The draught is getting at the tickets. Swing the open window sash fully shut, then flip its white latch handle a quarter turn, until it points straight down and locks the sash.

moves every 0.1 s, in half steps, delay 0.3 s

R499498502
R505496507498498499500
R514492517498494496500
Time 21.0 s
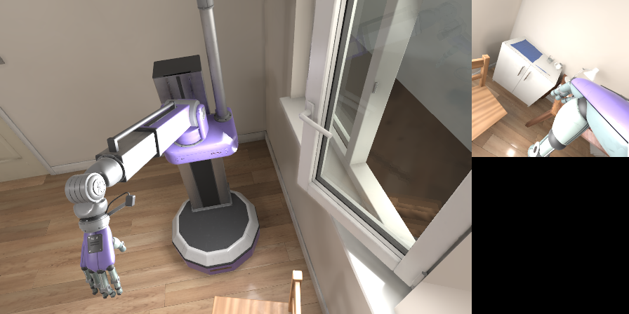C546 R411672323500600500515500401093t515490622i521603619m504605623r487605619l472601598e407632373

R532486533495488490500
R551480552493480486500
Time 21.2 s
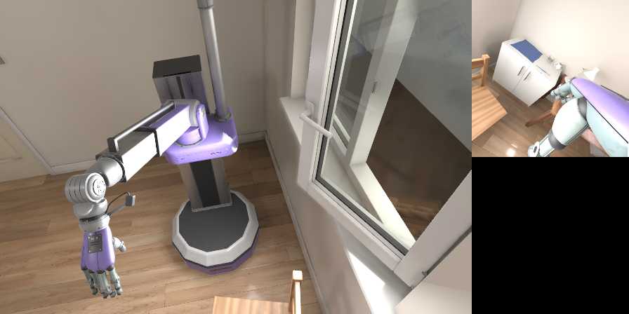C546 R411672323500600500515500401093t515490622i521603619m504605623r487605619l472601598e407632373

R563474565490472481500
R568472572489468480500
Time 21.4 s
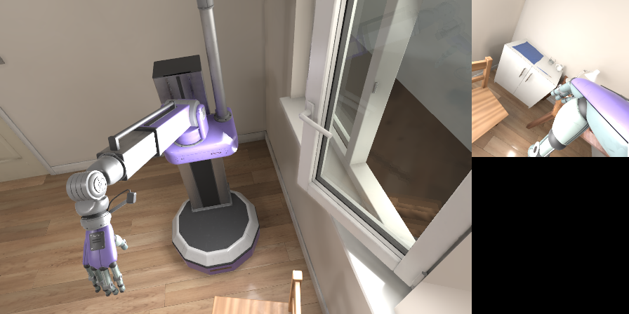C546 R413671325502600499517499401093t515490622i521603619m504605623r487605619l472601598e407631375

R566472573488468477500
R566474570490468475500
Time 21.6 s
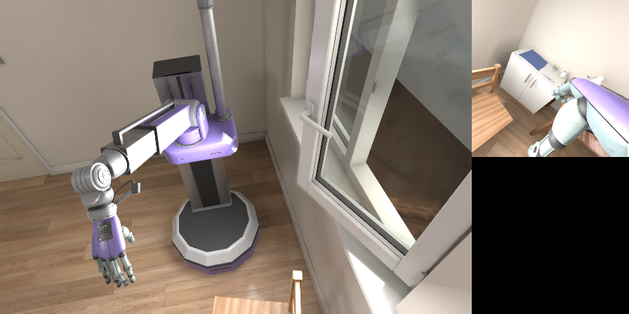C546 R419669330507600497525495403093t515490622i521603619m504605623r487605619l472601598e408631379

R563472568490466475500
R560474565488466477500
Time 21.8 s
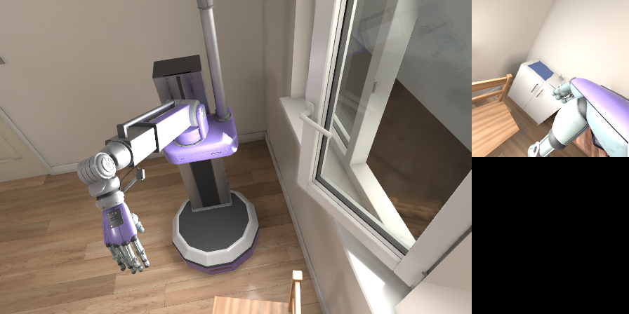C546 R426667337514599493535488407093t515490622i521603619m504605623r487605619l472601598e409631386

R557476562488466477500
R557476560490466475500
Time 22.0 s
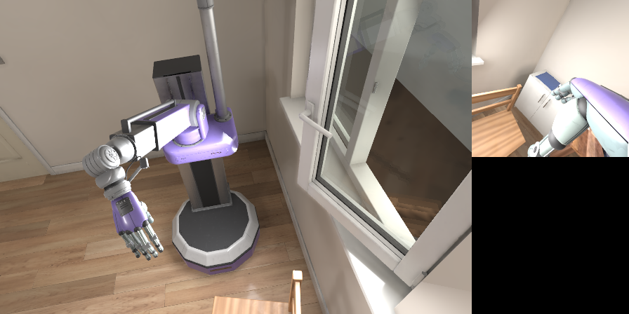C546 R433664344523597491544482412093t515490622i521603619m504605623r487605619l472601598e410632392

R555478558491466477500
R557478557491466477500
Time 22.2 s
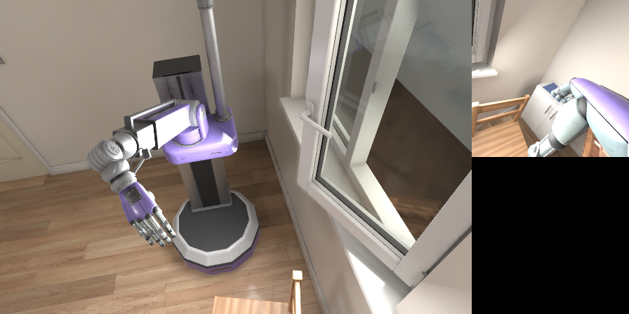C546 R440661351531594490552474419093t515490622i521603619m504605623r487605619l472601598e410633397

R558478558488466477500
R558478558488466477500
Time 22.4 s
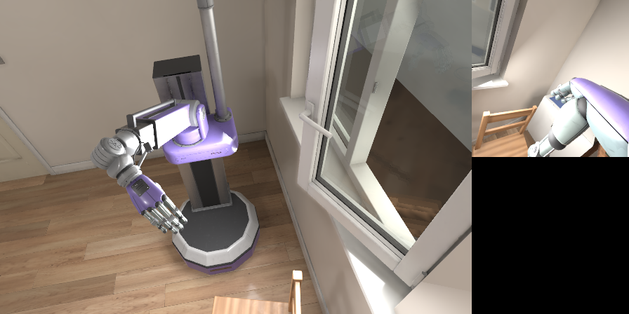C546 R446659356540591491559467426093t515490622i521603619m504605623r487605619l472602598e411634401

R561480558490466475500
R564482558490466475500
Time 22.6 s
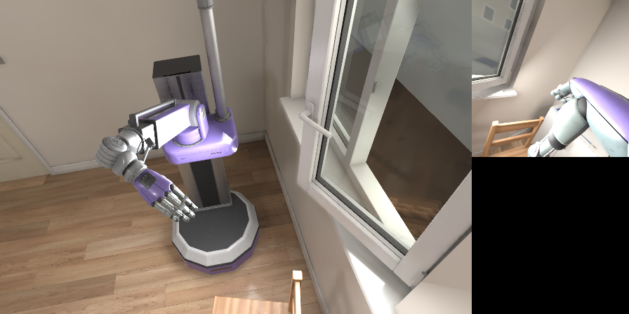C546 R452657362547588492564460435093t515490622i521603619m504605623r487605619l472602598e411636403

R567482558488466477500
R568480559488466477500
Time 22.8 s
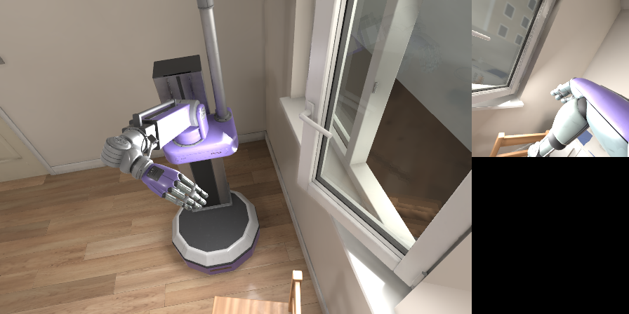C546 R459654368555584494568452445093t515490622i521603619m504605623r487605619l472602598e413637405

R572478560490466475500
R578480562490466475500
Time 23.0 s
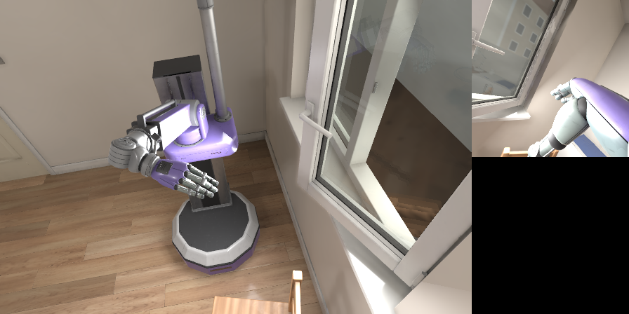C546 R466652374562579498570444455093t515490622i521603619m504605623r487605619l472602598e416640406

R583480563488466477500
R587480567488468477500
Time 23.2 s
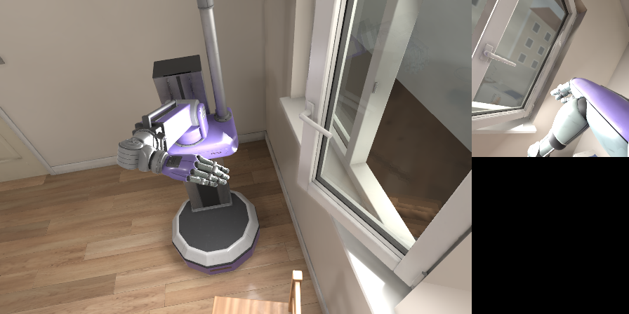C546 R473650380567574502570437465093t515490622i521603619m504605623r487605619l472602598e419642407

R590480567490468478500
R594480568490468478500
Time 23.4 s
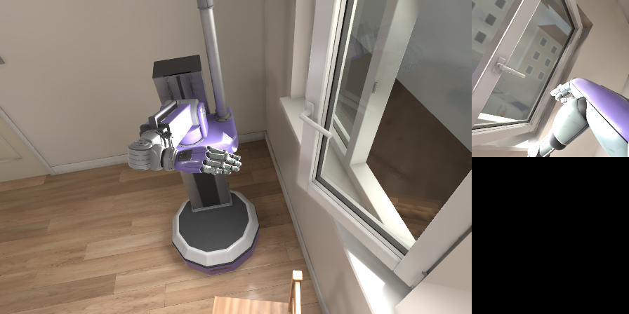C546 R482648386573568507568431476093t515490622i521603619m504605623r487605619l472602598e424644408

R594480565490470478500
R594480565491474479500
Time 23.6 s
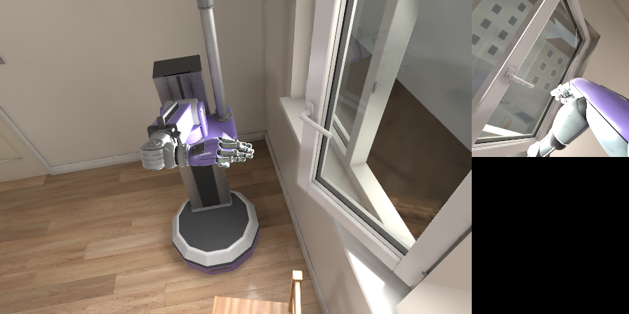C546 R491646393576563512564425486093t515490622i521603619m504605623r487605619l472602598e431645409

R594482565491474479500
R593482564492476482500
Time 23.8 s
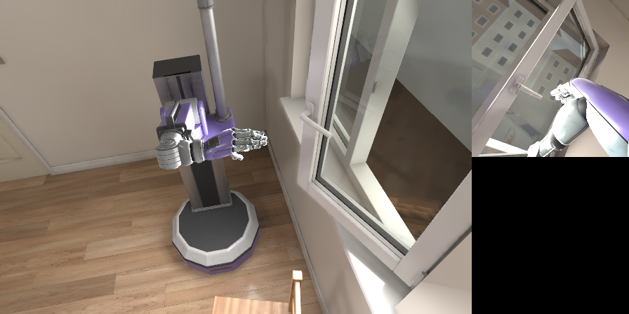C546 R501644400579559519560420496093t515490622i521603619m504605623r487605619l472602598e439647410

R587482559493478483500
R576484553495482485500
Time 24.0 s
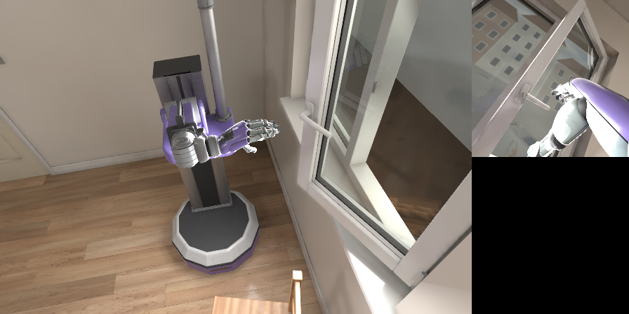C546 R508642405580555523556417502093t515490622i521603619m504605623r487605619l472602598e447648412

R557488538496488489500
R536492526498492493500
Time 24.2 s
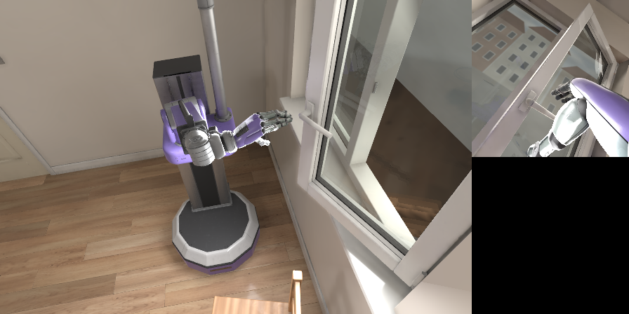C546 R520640413581550529549414511093t515490622i521603619m504605623r487605619l472602598e456648413

R516496512498496496500
R503498505
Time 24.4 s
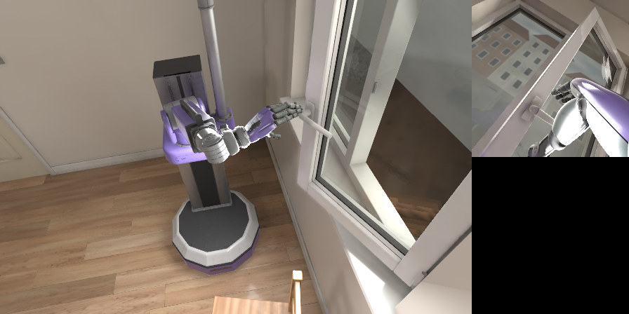C546 R528639418582547533544412516093t515490622i521603619m504605623r487605619l472602598e464649415

R499498502
hold
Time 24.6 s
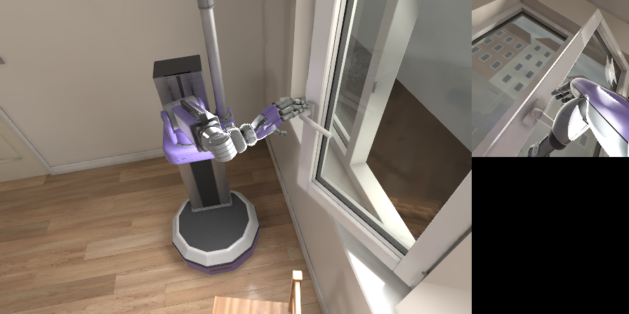C546 R531638420582546535542411517093t515490622i521603619m504605623r487605619l472602598e468649415

hold
hold
hold
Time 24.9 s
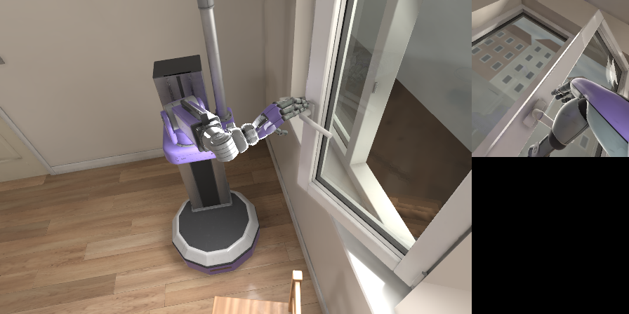C546 R531638421582545535542411518093t515490622i521603619m504605623r487605619l472602598e469649416

R494498500
hold
R494498500
hold
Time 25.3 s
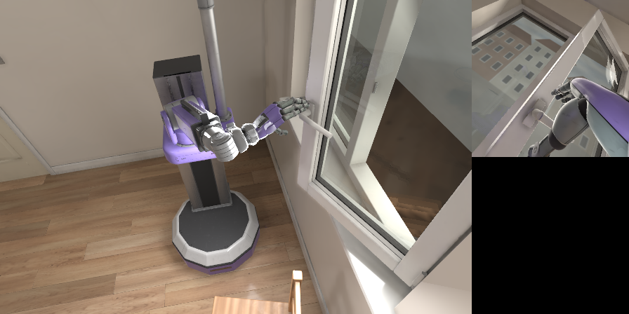C546 R531638421582545535542411518093t515490622i521603619m504605623r487605619l472602598e469649416

hold
hold
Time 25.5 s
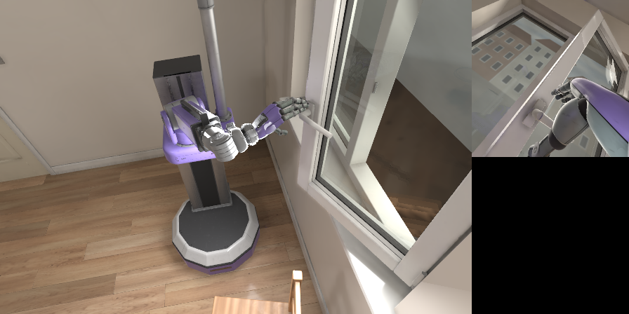C546 R531638421582545535542411518093t515490622i521603619m504605623r487605619l472602598e469649416

R500496506
R506496511
R514494520
R521492528500502500500
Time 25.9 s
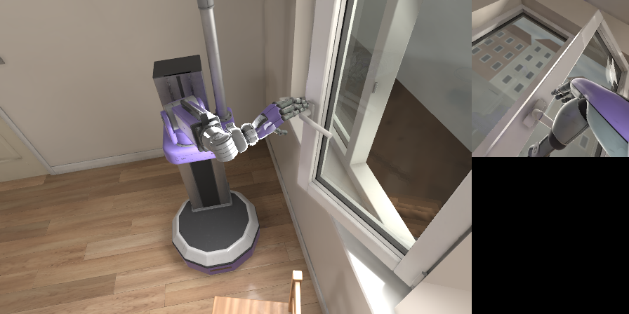C546 R531638421582545535542411518093t515490622i521603619m504605623r487605619l472602598e469649416

R528492532
R532494533
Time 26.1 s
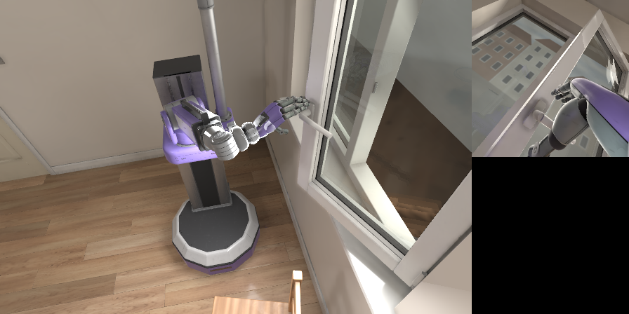C546 R532638422582545535542411518093t515490622i521603619m504605623r487605619l472602598e470649416

R538498533500500497500
R542498534501500496500
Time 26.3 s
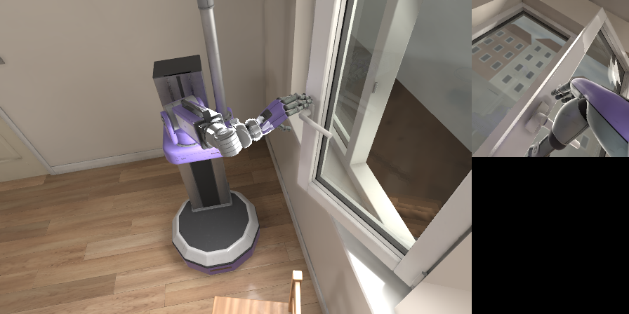C546 R535637425582546534542411517093t515490622i521603619m504605623r487605619l472602598e471648419

R554500539501500496500
R560500544502502494500
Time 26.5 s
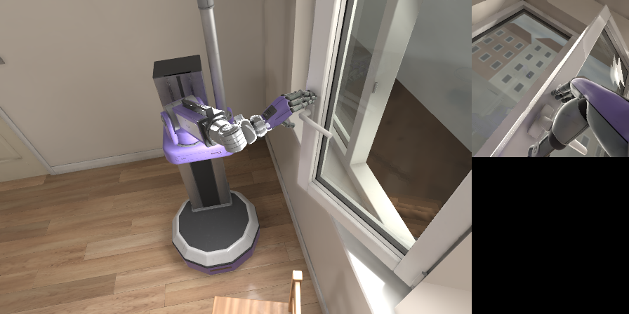C546 R538637427582546534542411517093t515490622i521603619m504605623r487605619l472602598e474648422

R569502546502502494500m501502500
R576502547502502494500
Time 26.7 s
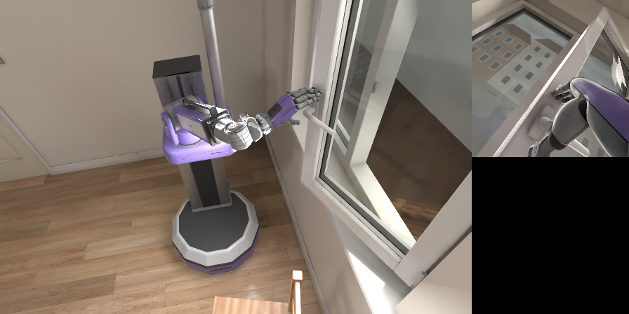C546 R544637431583544534541410517093t515490622i521603619m503604623r487605619l472602598e477649424

R584502546501500493500
R587500543502500491500
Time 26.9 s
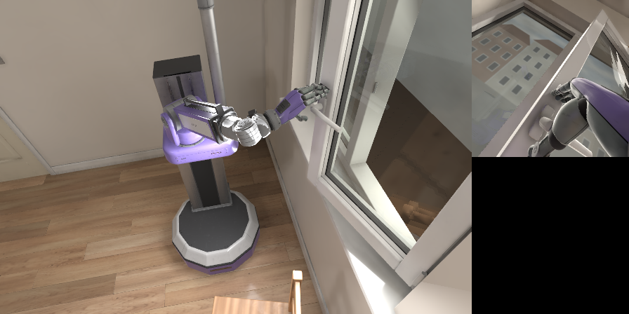C546 R550637436584542534539409516093t515490622i521603619m504604623r487605619l472602598e483650428

R582500537502502494500
R576500531502502494500
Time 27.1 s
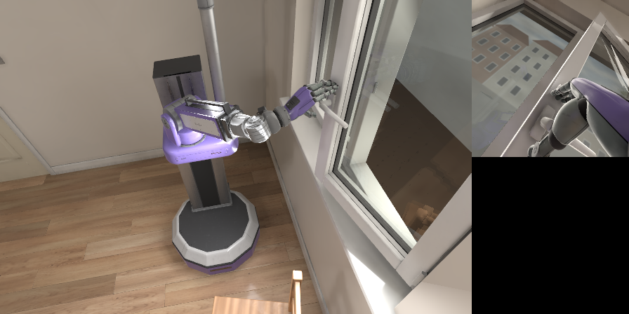C546 R559637440585540534537408515093t515490622i521603619m504605623r487605619l472602598e489651431

R566500525502502494500
R555500519
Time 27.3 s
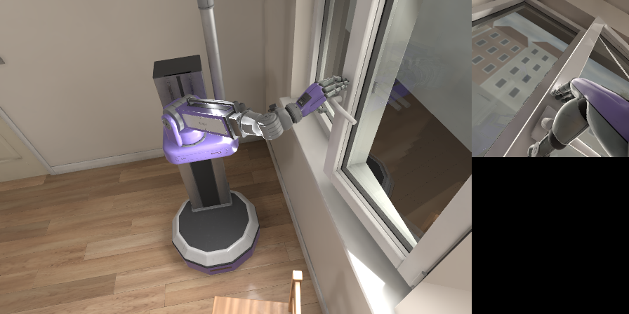C546 R568637444586537535535407514093t515490622i521603619m504605623r487605619l472602598e497652435

R539500513501500496500m500499500
R523498507m500499500
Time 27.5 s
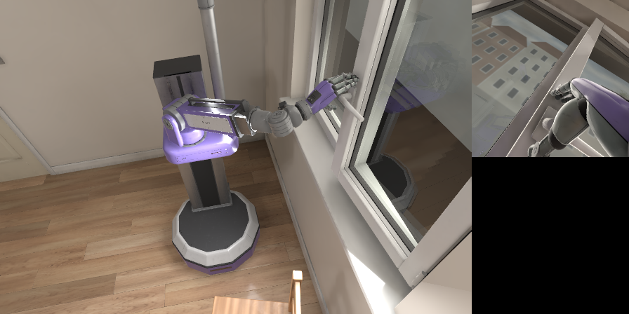C546 R574637447587536534534407513093t515490622i521603619m504606623r487605619l472602598e504653437

R510498504
hold
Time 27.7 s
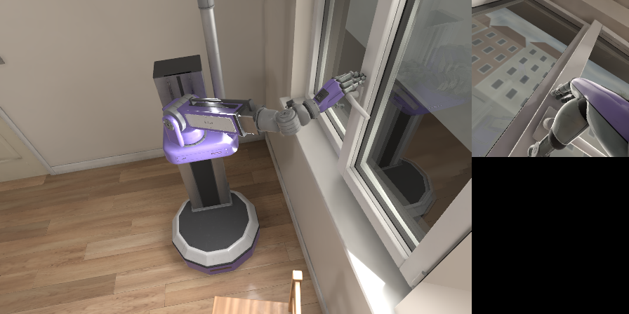C546 R582638449587535535532406512093t515490622i521603619m504606623r487605619l472602598e510653439

hold
hold
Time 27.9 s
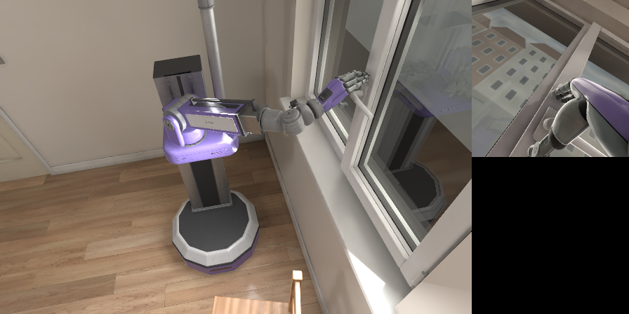C546 R584638450588533535531406512093t515490622i521603619m504605623r487605619l472602598e512654439

R500498500
R504498501
R507498501
R507498501
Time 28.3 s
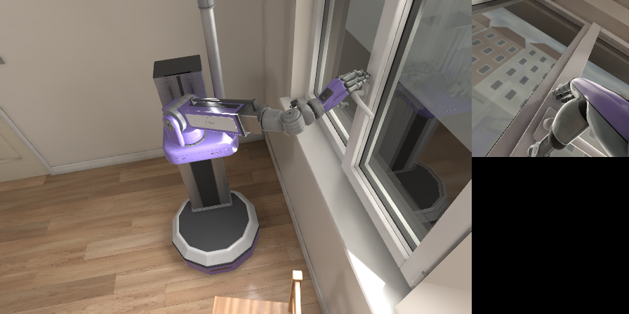C546 R584638450588533535531406512093t515490622i521603619m504605623r487605619l472602598e513654439

R507498501
R509498502
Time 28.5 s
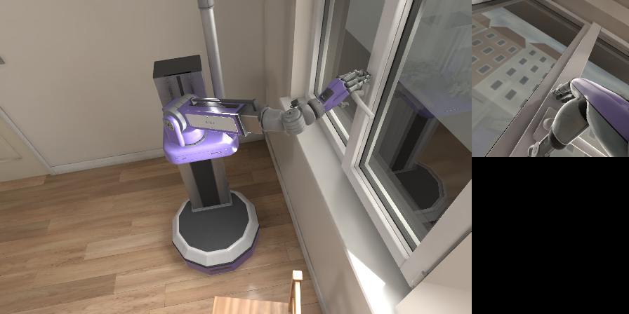C546 R585638450588533535531406512093t515490622i521603619m504605623r487605619l472602598e514654439

R511498502
R510498501m499501500
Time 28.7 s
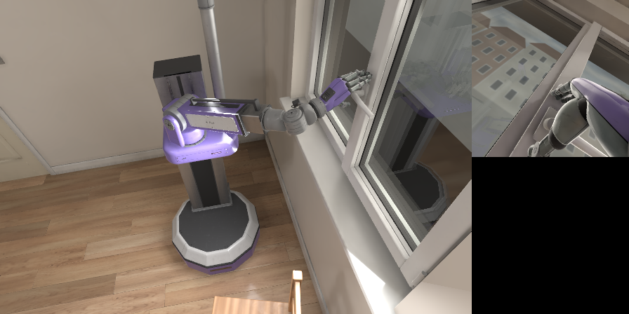C546 R586638450588533535531406512093t515490622i521603619m504605623r487605619l472602598e514654439

R509498502
R510500504
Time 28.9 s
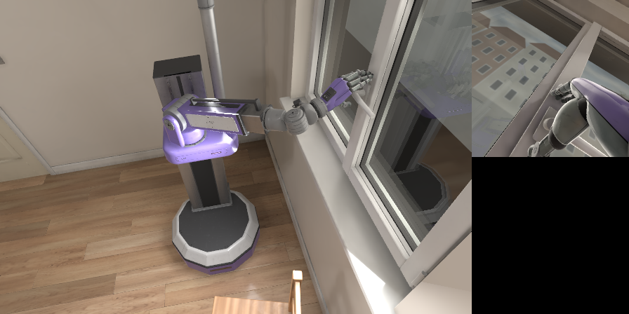C546 R587638450588533535531406512093t515490622i521603619m504605623r487605619l472602598e515654439

R497500500500500500500
R497500500m498504499
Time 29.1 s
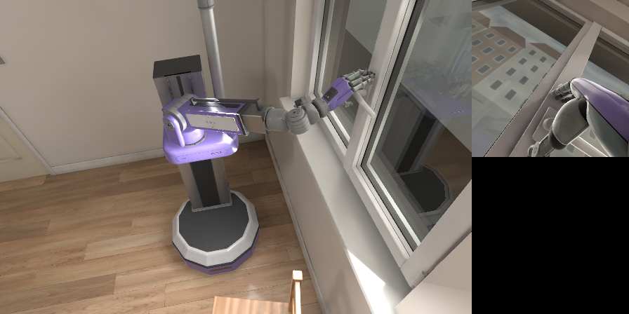C546 R588637450588533535531406512093t515490622i521603619m505604623r487605619l472602598e517654439

R497498500500500503500
Rm500501500
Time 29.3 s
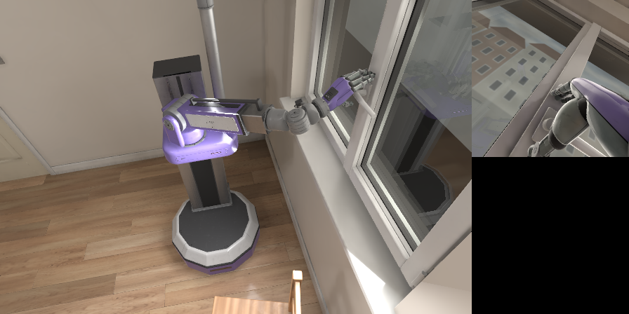C546 R588637450588532535530405512093t515490622i521603619m505603623r488605619l472602598e517654439

R499498502
Rm500502500
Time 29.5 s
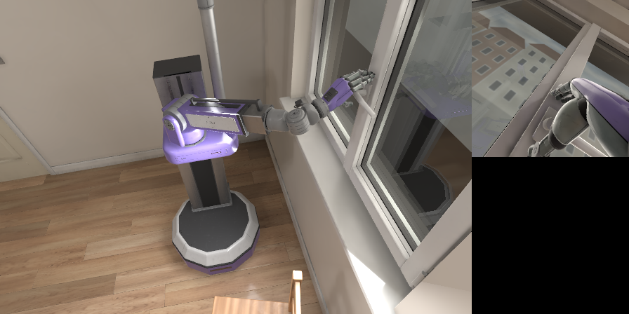C546 R588638450588532535530405512093t515490622i521603619m504605623r488605619l472602598e517654439

R498500499
R492502491
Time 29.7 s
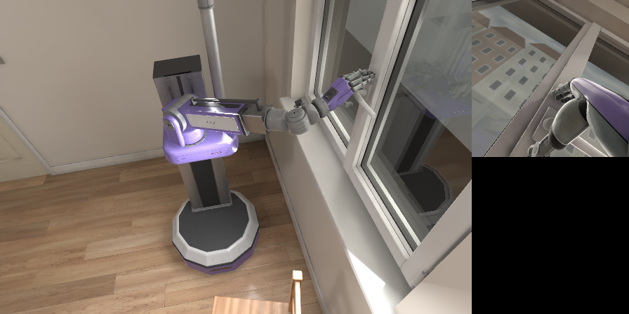C546 R588637450588532535530405512093t515490622i521603619m504605623r488605619l472602598e516654439

R486504480500502500500
R480506459501504498500
R483510443m500499500
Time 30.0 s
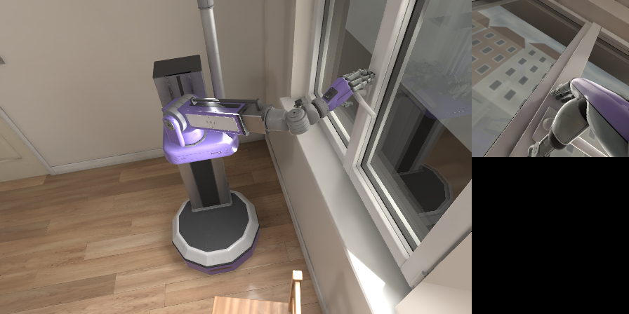C546 R588637450588533534530405512093t515490622i521603619m504605623r488605619l472602598e516654439

R490512436501502498500
R498512438500504497500
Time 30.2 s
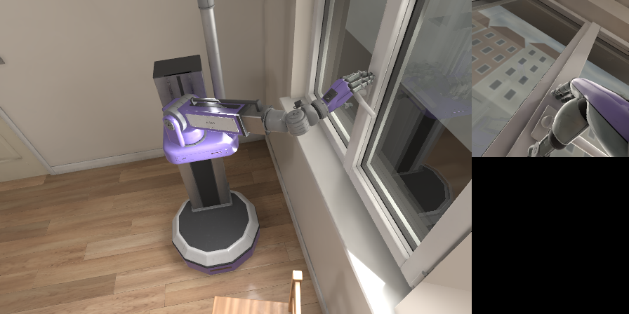C546 R587638448588533534530406512093t515490622i521603619m504606623r488605619l472602598e515654438

R503514444501504496500
R506516450
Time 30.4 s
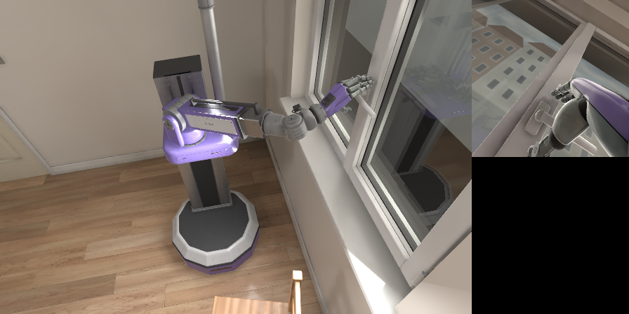C546 R586639444589532533530405511093t515490622i521603619m504606623r488605619l472602598e514656434

R507520456501502498500
R507524464501504498500
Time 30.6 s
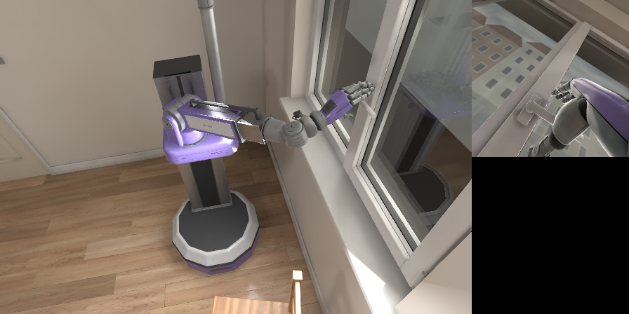C546 R585641436589531532529405511093t515490622i521603619m504605623r488605619l472602598e514657429

R507530477
R504532490503502500500
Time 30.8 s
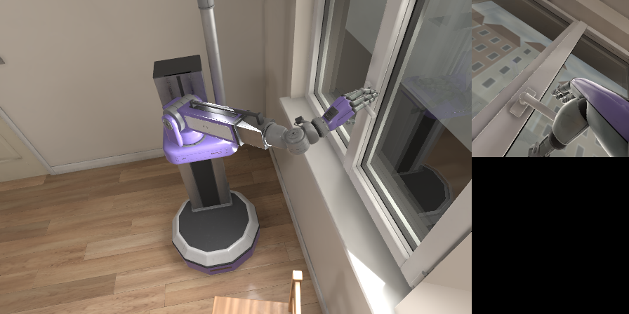C546 R586642431590530532528405510093t515490622i521603619m504605623r488605619l472602598e515659424

R503534503513506500500
R502530513526508504500
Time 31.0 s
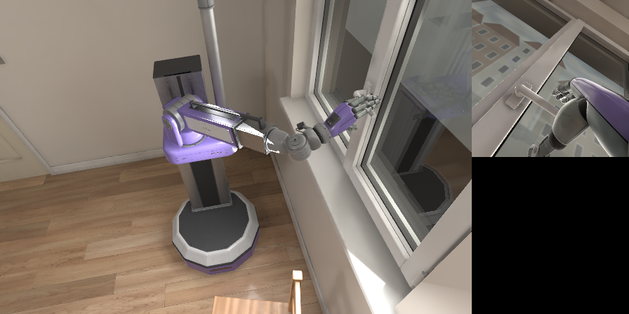C546 R587645427590529531528404509093t515490622i521603619m504605623r488605619l472602598e516661421

R503528518534510506500
R504530520537512509500
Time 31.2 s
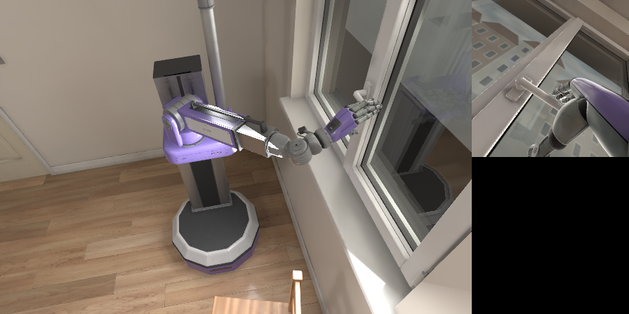C546 R588649425591529531528404508093t515490622i521603619m504605623r488605619l472602598e517665420

R509534521538512511500i500494502m500496501r500489505
R512538523539510513500i499491504m500492502r499483508
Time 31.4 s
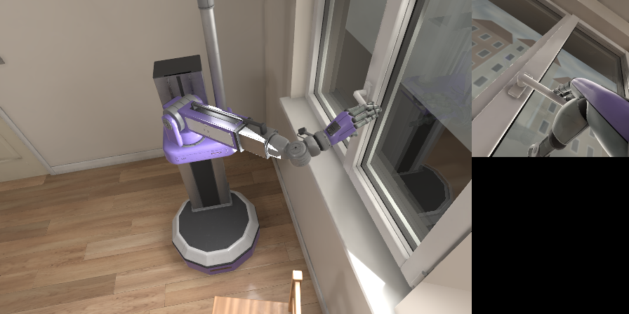C546 R588651426592526530528404499093t515490622i521607618m504606623r487610617l472602598e516668424

R512538526538510514500i499488505m499490503r498480509
R511536528538508517500i499487505m499488503r498481509
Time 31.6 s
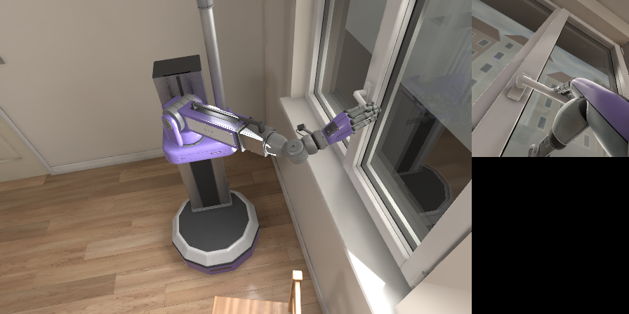C546 R588652428592524530529405486093t515490622i522610616m504611621r488619613l471602598e515670428

R506532529536504523500i499486505m498488503r498479509
R504528530533500529500i499485505m498488503r498476509l501499500
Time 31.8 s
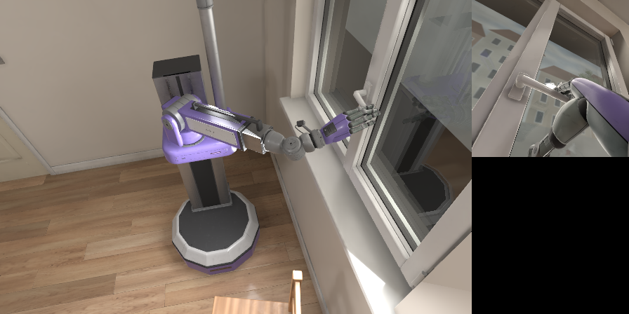C546 R588655430593523530531409473093t515490622i522611616m505612621r489620612l471602598e514673433

R502524528532494533500i499484505m499488503r498475509
R501522530532492533500i499484505r499473508l500501500
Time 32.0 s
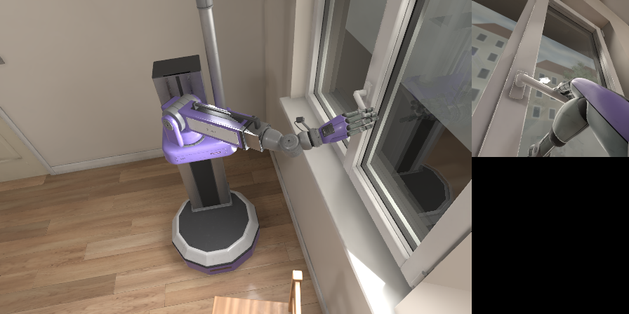C546 R588657432593523529533414461093t515490622i522610616m505610621r489618614l471602598e513674438

R501520530532490533500i498485505m499490502r499472508l500501500
R501520533534490532500i498486504r499473507
